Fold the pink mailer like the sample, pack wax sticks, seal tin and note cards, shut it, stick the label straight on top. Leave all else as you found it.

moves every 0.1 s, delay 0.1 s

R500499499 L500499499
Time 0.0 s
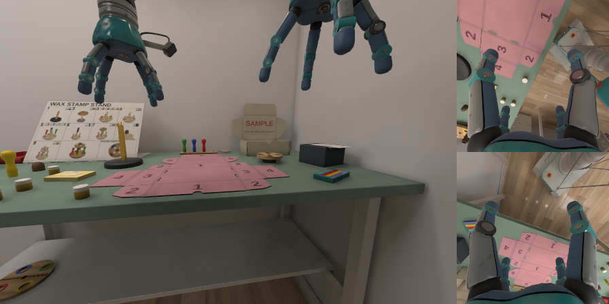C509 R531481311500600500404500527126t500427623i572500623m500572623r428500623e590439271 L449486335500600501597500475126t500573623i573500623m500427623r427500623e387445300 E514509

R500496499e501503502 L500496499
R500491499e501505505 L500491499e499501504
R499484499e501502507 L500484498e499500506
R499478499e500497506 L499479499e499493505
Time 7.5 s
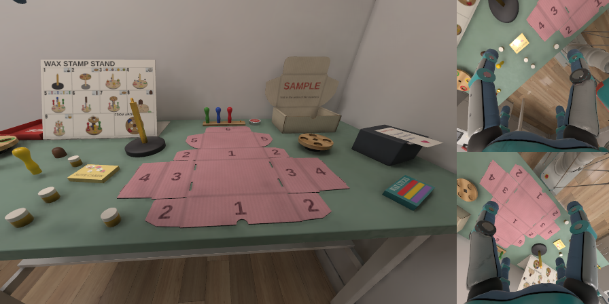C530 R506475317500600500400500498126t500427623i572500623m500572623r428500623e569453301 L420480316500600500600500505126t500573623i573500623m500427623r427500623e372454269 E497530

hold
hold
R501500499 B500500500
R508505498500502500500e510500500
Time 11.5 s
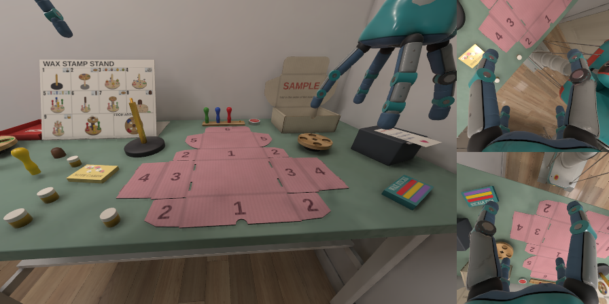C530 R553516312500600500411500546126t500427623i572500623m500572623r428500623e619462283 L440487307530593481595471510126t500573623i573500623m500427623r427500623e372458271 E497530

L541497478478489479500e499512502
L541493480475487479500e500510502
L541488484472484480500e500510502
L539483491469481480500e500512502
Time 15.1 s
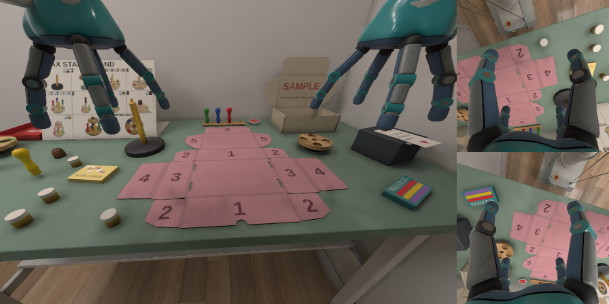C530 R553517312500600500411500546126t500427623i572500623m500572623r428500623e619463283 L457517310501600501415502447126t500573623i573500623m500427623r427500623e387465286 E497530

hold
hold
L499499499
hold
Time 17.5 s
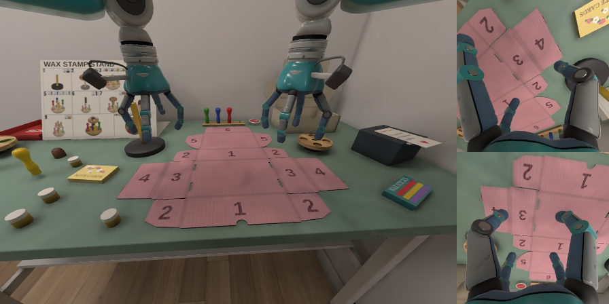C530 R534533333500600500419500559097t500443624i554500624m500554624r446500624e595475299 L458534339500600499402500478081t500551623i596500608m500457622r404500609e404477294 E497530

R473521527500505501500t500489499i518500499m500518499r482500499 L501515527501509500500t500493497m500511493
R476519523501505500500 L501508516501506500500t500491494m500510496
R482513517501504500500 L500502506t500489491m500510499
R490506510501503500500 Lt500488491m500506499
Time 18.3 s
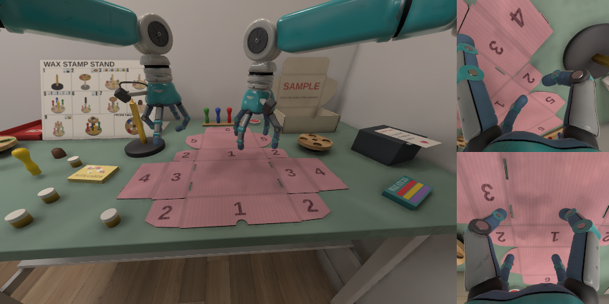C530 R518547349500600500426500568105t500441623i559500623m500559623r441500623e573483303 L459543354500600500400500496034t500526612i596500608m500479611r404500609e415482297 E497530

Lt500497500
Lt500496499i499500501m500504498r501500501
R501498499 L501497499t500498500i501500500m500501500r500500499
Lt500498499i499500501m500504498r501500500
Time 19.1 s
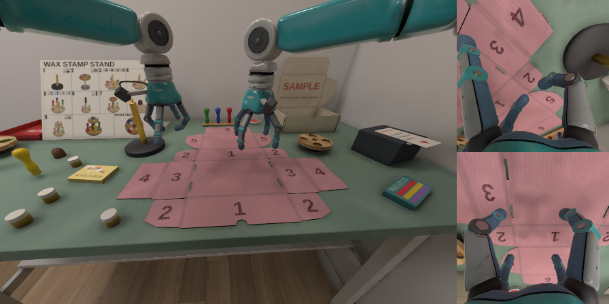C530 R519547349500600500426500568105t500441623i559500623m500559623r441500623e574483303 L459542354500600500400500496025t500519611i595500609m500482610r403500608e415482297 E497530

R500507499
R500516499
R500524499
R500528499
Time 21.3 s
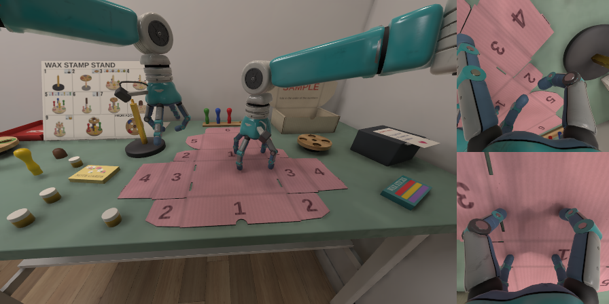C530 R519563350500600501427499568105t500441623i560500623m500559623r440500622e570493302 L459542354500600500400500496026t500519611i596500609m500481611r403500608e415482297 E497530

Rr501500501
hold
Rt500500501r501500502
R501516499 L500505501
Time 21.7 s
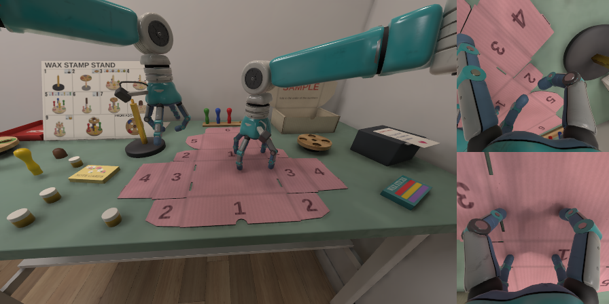C530 R518562350500600501427500568106t500440623i560500623m500560623r440500622e570493302 L459542354500600500400500496026t500519611i596500609m500481611r403500608e415482297 E497530

R501517499 L500515502
R501518499 L500523503
L500525503
L500520502
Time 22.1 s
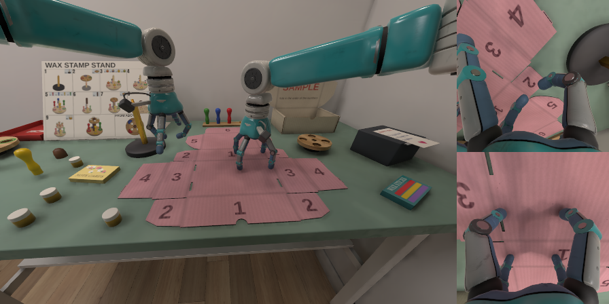C529 R519562350501600501427500568106t500440623i560500623m500560623r440500623e569493302 L459549355500600500400500496026t500519611i596500609m500481611r403500608e416485297 E497530

Ri500500501
Ri500500502 L500502502
Rm500500501
hold
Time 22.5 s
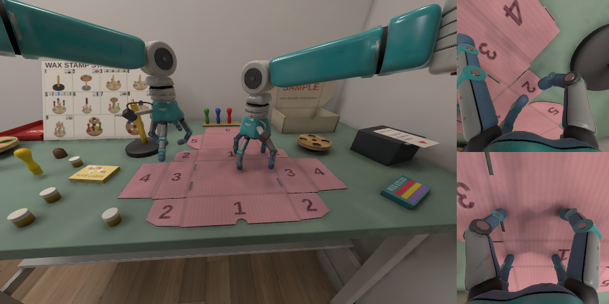C529 R519562350501600501427500568106t500440623i560500623m500560623r440500623e569493302 L459553355500600500400500496026t500519611i596500609m500481611r403500608e417488297 E497530

hold
L500500503
L500501504
Ri500500501 L500502504
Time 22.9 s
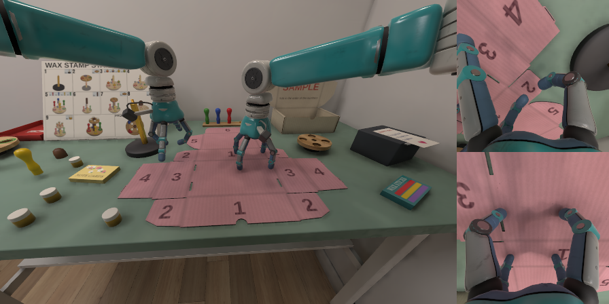C529 R519562350500600501427500568105t500440623i559500624m500559624r440500623e570493302 L459553355500600500400500496026t500519611i596500609m500481611r403500608e417488297 E497530

L500502504
hold
Rm500500499 L500500502
Rr501500501
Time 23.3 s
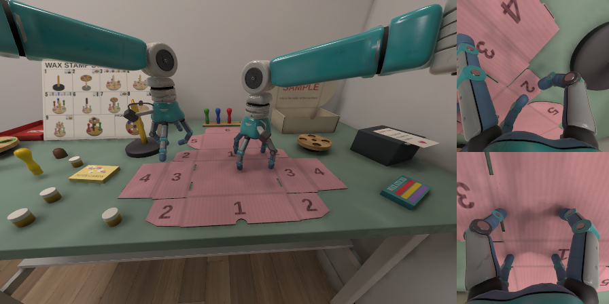C529 R518562350500600501427499568105t500440623i559500624m500559624r440500623e570493302 L459553356500600500400500496026t500519611i596500609m500481611r403500608e419488297 E497530

Li502500498m500508502r498500498
Lm500508501
Rt500501499i500500501 Li502500498m500514490
Ri499500500 Lt500501500m500514490
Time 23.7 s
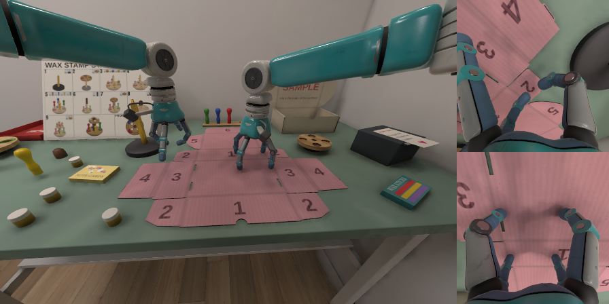C529 R519562350500600500427500568105t500440623i560500624m500559623r440500623e570493302 L459553355500600500400500496020t500519611i598500607m500487612r402500607e418488297 E497530

Ri499500500 Lm500513489
Rt500499500 Lm500511488
Ri499500501 Lm500510487
Rt500499501 Lm500509488
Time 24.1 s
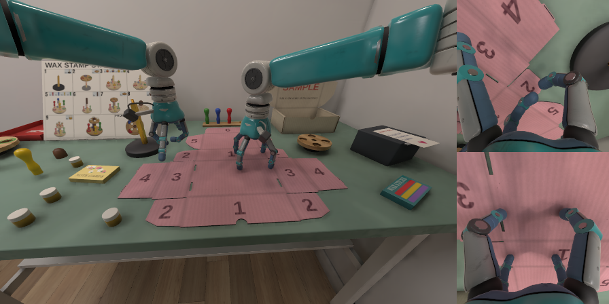C529 R519562350500600501427499568105t500441622i560500622m500559623r440500623e570493302 L459553356500600500400500496006t500520611i598500606m500501600r401500606e418488297 E497530

Lm500508491
Lm500508492
Rm500500501 Lm500507492
Rr501500502 Lm500507492
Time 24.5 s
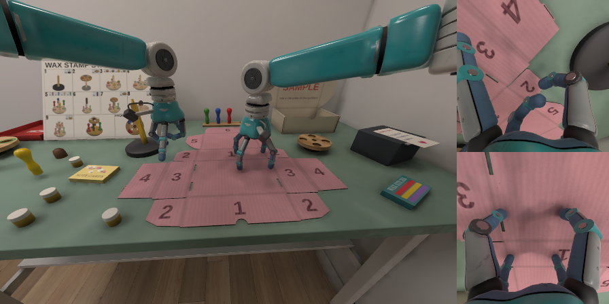C529 R519562350501600501427500568105t500441623i560500623m500559623r440500623e569493302 L459553356500600500400500496000t500520611i598500606m500512586r401500606e418488297 E497530

Ri499500502
L500503502499500499500
Rt500498500 L500510501m500501498
Rr501500501 L501517500
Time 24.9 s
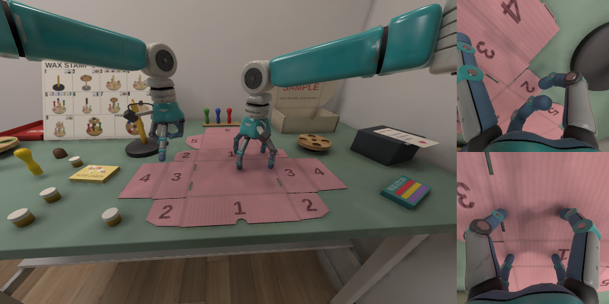C529 R519562350500600501427500568104t500441623i560500623m500559624r441500624e570493302 L459554356501600500400501496000t500520611i598500606m500517580r401500606e418489297 E497530

L501523500
Rm500501500 L501522501
L501517501
L500509502
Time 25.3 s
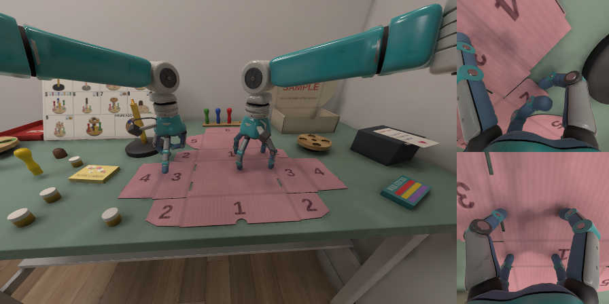C529 R519562350500600501427500568105t500441623i560500623m500559624r441500623e570493302 L459563355501600500400500496000t500520611i598500606m500517579r401500606e420493296 E497530

Rm500501499 L500504502
Rt500498500
hold
Rr501500501
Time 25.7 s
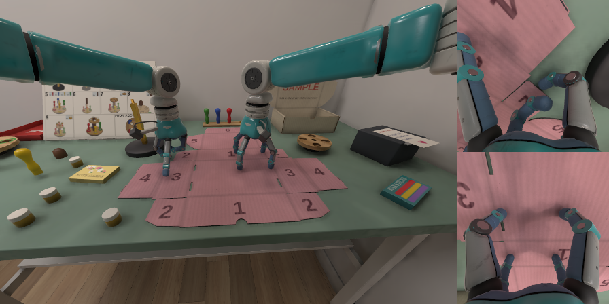C529 R519562350500600501427500568106t500440623i560500623m500560623r441500623e570493302 L459564355501600500400500496000t500520611i598500606m500517579r401500606e421495296 E497530

L500502502
L500504502
Rm500499501 L500506501
L500506501
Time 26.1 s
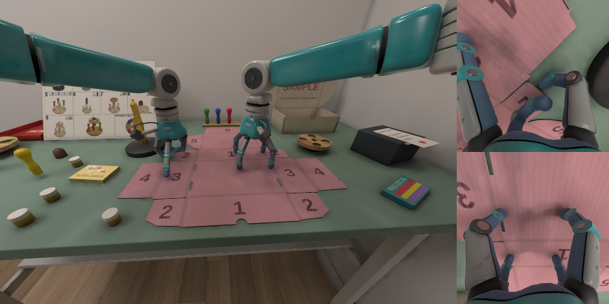C529 R519562350500600501427500568106t500440623i560500623m500560623r440500623e570493302 L459565355501600500400501496000t500520611i598500606m500517579r401500606e422495296 E497530

Rr501500501 L500500502
hold
Lt500500501
hold
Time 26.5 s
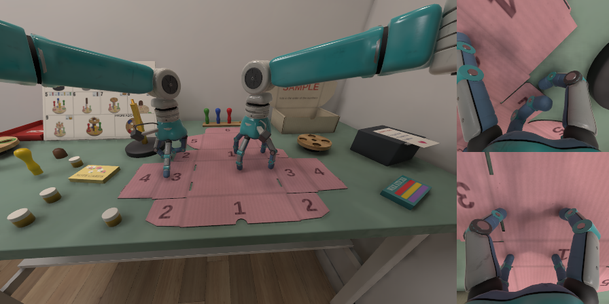C529 R518562350500600501427500568106t500440623i560500623m500560623r440500623e570493302 L459565355500600500400500496000t500520611i598500606m500517579r401500606e422495296 E497530

Ri498500501
Rt500499499m500500499
hold
L504501502
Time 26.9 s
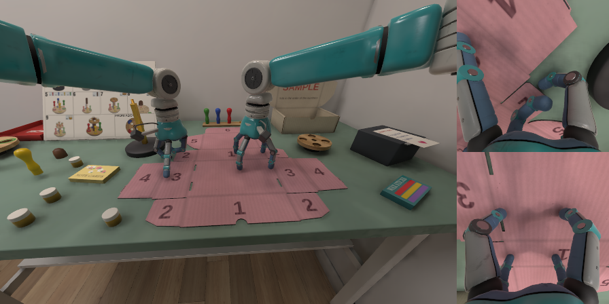C529 R519562350500600501427500568106t500440623i560500623m500559623r440500623e570493302 L459565355500600500400500496000t500520611i598500606m500517579r401500606e422495296 E497530

Rr501500501 L509501502
Rt500501501 L513501502
Rm500500501 L513501502
L511501502
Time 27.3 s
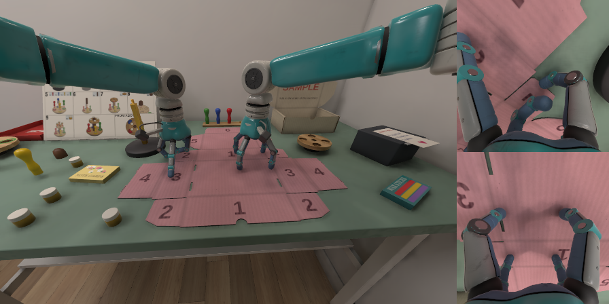C529 R519562350500600501427499568106t500439623i560500623m500560623r440500623e570493302 L462565355500600500400500495000t500523612i598500606m500517579r401500606e425495296 E497530

L509502502500501499500
hold
Rt500502500 L506503501
hold
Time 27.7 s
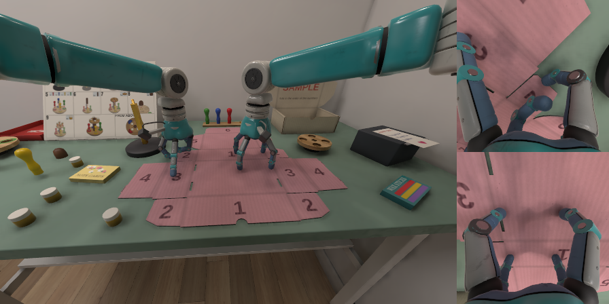C529 R519562350500600501427500568107t500440623i560500623m500560623r440500623e570493302 L464565355499600500400499496000t500526613i598500606m500517579r401500606e426495296 E497530

Rr502500501
hold
Rm500499500
Rr502500502 L505503501
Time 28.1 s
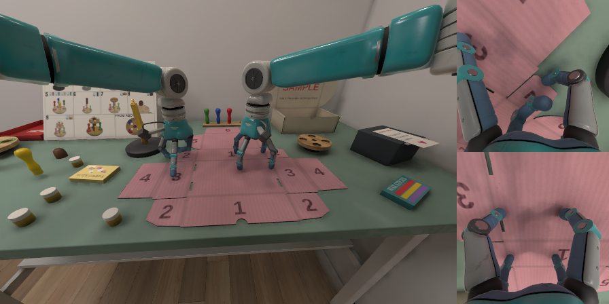C529 R519562350500600501427499568107t500440623i560500623m500560623r440500623e570493302 L463565355499600500400499496000t500526613i598500606m500517579r401500606e426495296 E497530

Rt500503501 L505502501500501497500
L504501501
L504499502500500496500
L505496502500500495500
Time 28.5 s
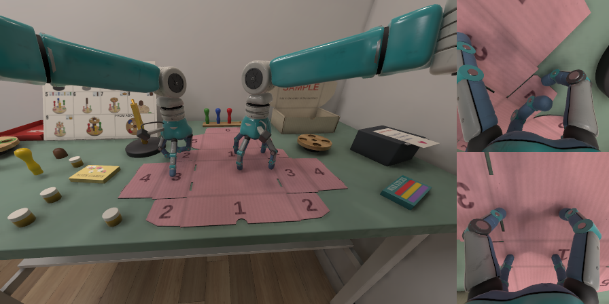C529 R519562350500600501427500568106t500440623i560500623m500560623r440500623e570493302 L463565355502600500400502496000t500526613i598500606m500517579r401500606e425495296 E497530

L504494502500501494500
Rt500504501 L504493501500501493500
L505492502500500493500
L505491502500500493500
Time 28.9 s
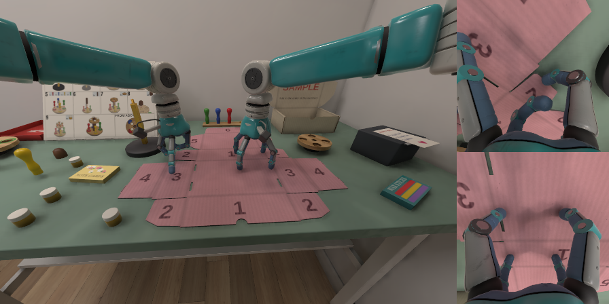C529 R519562350500600501427500568106t500440623i560500623m500560623r440500623e570493302 L464562355510600501401510496000t500527614i598500606m500517579r401500606e421495296 E497530

R501518499 L506491502
L507491502
L508490502
L508490502
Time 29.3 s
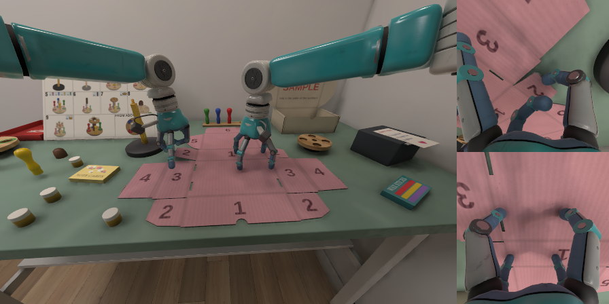C529 R519562350500600501427500568106t500440623i560500623m500560623r440500623e570493302 L464559355514599501401514496000t500527614i598500606m500517579r401500606e418494296 E497530

Rt500505500 L508490502
Ri498500502 L508491502
Rr503500501 L509492502
L509492502
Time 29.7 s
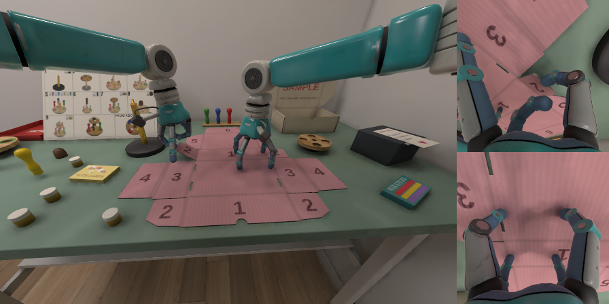C529 R519562350500600501427500568104t500441623i560500623m500559623r440500623e570493302 L466554355514599501401514496000t500524613i598500606m500517579r401500606e418492296 E497530

L507495502
hold
Rt500502501r503500502
hold
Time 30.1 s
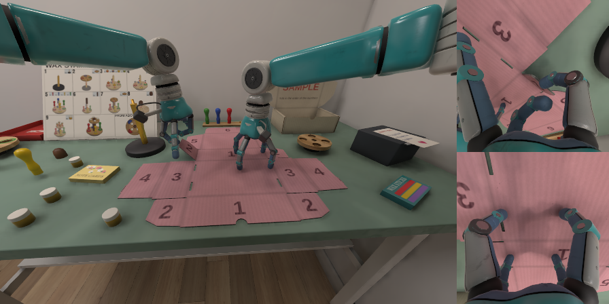C529 R519562350500600501427500568104t500442623i560500623m500559623r440500623e570493302 L468552355514599501401514496000t500522612i598500606m500517579r401500606e419491297 E497530

Rm500501500 L500501502
Rt500501500 L495500502
Rm500501500 L490501501
Rm500499500 L486512500499500501500
Ri498500501m500499500 L487526501499500503500
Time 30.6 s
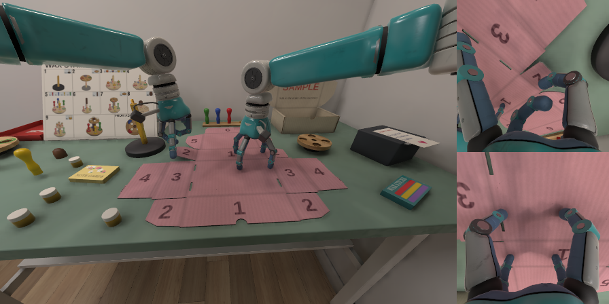C529 R518562350500600501427500568104t500442623i560500623m500560623r440500623e569493302 L466552355514599501401514496000t500520611i598500606m500517579r401500606e417491296 E497530

Rt500500501 L494530502499500504500
Rt500500501 L502526502500500503500
L511513502
Rt500499500 L519500502
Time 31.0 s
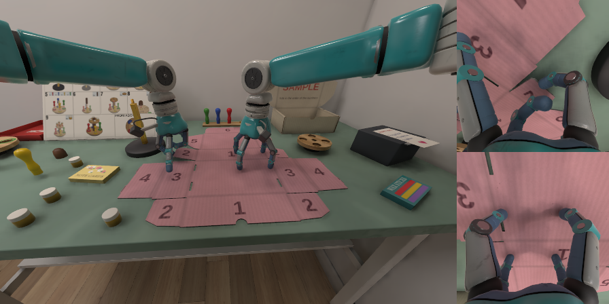C529 R519562350500600501427500568104t500442623i560500623m500559623r440500623e569493302 L462561355510599500401510496000t500521611i598500606m500517579r401500606e419496295 E497530

L525487503500500498500
Rm500501500 L527478503500501496500
L532477502500501495500
Rt500499499 L537481502500501493500
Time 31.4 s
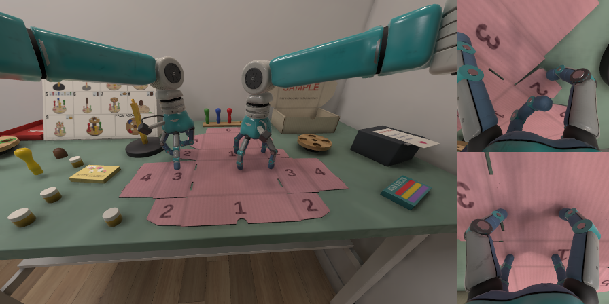C529 R519562350500600501427500568104t500441624i559500623m500559623r440500623e570493302 L468559356510600500401510495007t500537617i598500606m500517579r401500606e424494296 E497530

Rr504500501 L542489502500501490500
L546498501500501487500
Ri501500501r507500501 L548510499500502483500
Rt500500501i502500501r509500502 L547523498499502481500
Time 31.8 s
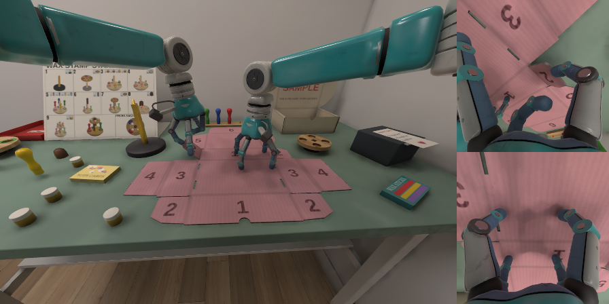C529 R519563351500600500426499568106t500440623i557500623m500560623r436500623e571493303 L478550358517599502402517495011t500541615i598500606m500517579r401500606e429491298 E497530

R501502504t500501501m500499500r510500502 L481494509500498506500
R501502503500500500500i503500501r511500502
Rr509500502 L482487503
hold
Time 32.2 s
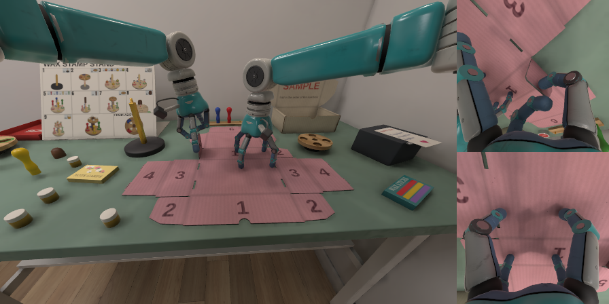C530 R520562351500600500427500568106t500440623i559500624m500560623r441500623e571492301 L479549358518598502402518495000t500520611i598500606m500517579r401500606e429490296 E497530

R501503498i501500499
Ri500500499
R501504498
R501506498r506500501 L500499500
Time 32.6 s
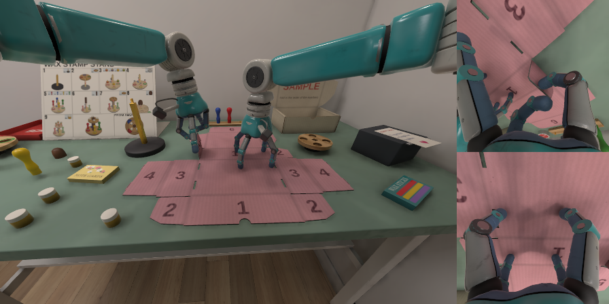C530 R519562351500600501426499568105t500441623i560500623m500559623r441500623e570492302 L479549357518598502402518495000t500520611i598500606m500517579r401500606e428491297 E497530

R501509498
R501512498
R501514498
R501516498
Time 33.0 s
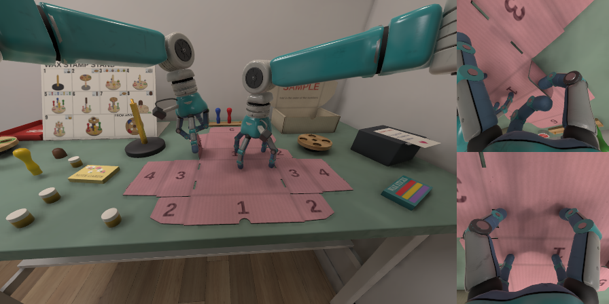C530 R519562351500600501427500568105t500440623i560500623m500559623r441500623e570493302 L479549358518598502402518495000t500520611i598500606m500517579r401500606e429491297 E497530

R501517498i499500501r505500501
hold
hold
L498505499500501502500
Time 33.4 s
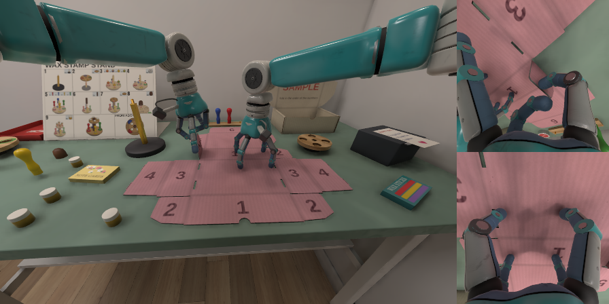C530 R519562352500600501427500568105t500440623i560500623m500559623r441500623e569493302 L479549358518598502402518495000t500520611i598500606m500517579r401500606e429491297 E497530

R501518498 L495509496500502503500
Rr505500502 L496512496500502503500
L501512497500502503500
Ri499500502m500500501 L510506499500501500500
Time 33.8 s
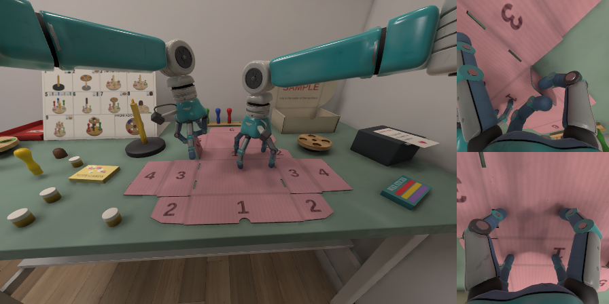C529 R519562352500600501427500568105t500440623i560500623m500559623r441500623e569493302 L478553356515599502401515498000t500520611i598500606m500517579r401500606e427492297 E497530

L518499501501500497500
Rr504500502 L523497502502500494500
L525499503502500491500
L525505503502500488500
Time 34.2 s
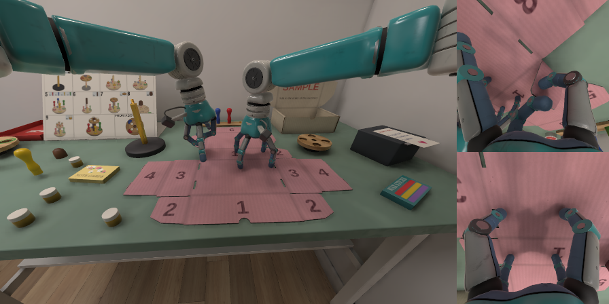C529 R519562352500600501427499568105t500440623i560500623m500559624r441500623e569493302 L486553355520598504402520499000t500520611i598500606m500517579r401500606e430493297 E497530

Rm500501500 L525509502502500488500
Ri498500501 L521513502501500491500
Rm500501499 L516515502501500494500
L510514502
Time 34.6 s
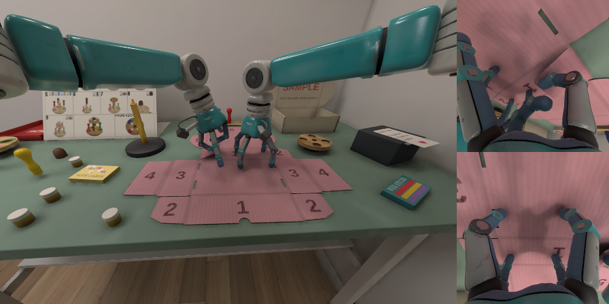C529 R519562352500600501427499568105t500440623i560500623m500559624r441500623e569493302 L496557355535594506406535500000t500520611i598500606m500517579r401500606e434498295 E497530

Rr503500502 L504511502500500499500
L501510502
L501508502
Rm500499500 L501504501
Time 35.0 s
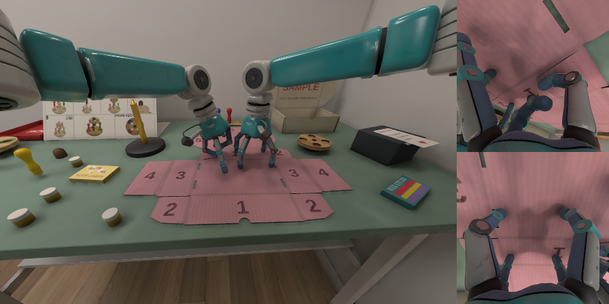C529 R519562352500600501427499568106t500440623i560500623m500560623r441500623e569493302 L498561356536593507407536500000t500519610i598500606m500517579r401500606e437500294 E497530

R501519498 L500500501
Ri498500501 L496488502499500501500e491492503
L491474502499500503500e486484506
R501518498 L487466502498500508500e490476506
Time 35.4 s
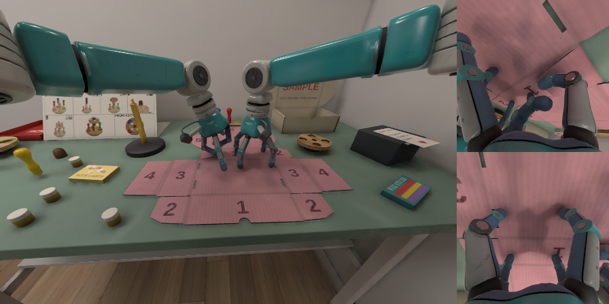C529 R519562352500600501427499568105t500440623i560500623m500559623r441500623e569493302 L496557356535594506406535500000t500519611i598500606m500517579r401500606e436499295 E497530

Rr502500502 L486465501497500513500
L486465498496500516500
L485466495496500517500
Rr502500501 L486470493496501516500
